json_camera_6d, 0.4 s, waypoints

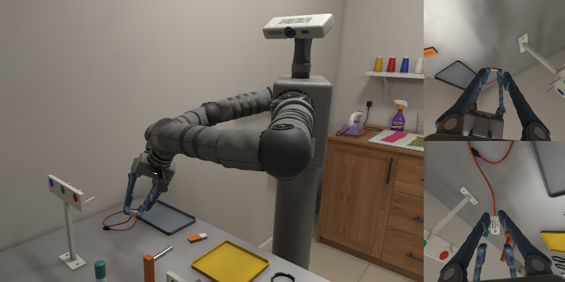R -242 217 1000, -29 92 -25, 84 37 40, 20. L -212 177 950, -43 76 49, -90 -31 -31, 40. Camera 593, 1 -96 -27
{"right": {"position": [-0.242, 0.217, 1.000], "rotation": [-0.460, 0.098, 0.883, 0.839, 0.375, 0.395], "gripper": 0.020}, "left": {"position": [-0.212, 0.177, 0.950], "rotation": [0.085, 0.573, -0.815, -0.900, -0.308, -0.310], "gripper": 0.040}}

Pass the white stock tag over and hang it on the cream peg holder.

{"right": {"position": [-0.243, 0.217, 1.000], "rotation": [-0.460, 0.098, 0.883, 0.839, 0.375, 0.395], "gripper": 0.000}, "left": {"position": [-0.226, 0.205, 0.966], "rotation": [0.088, 0.593, -0.800, -0.874, -0.340, -0.348], "gripper": 0.030}}
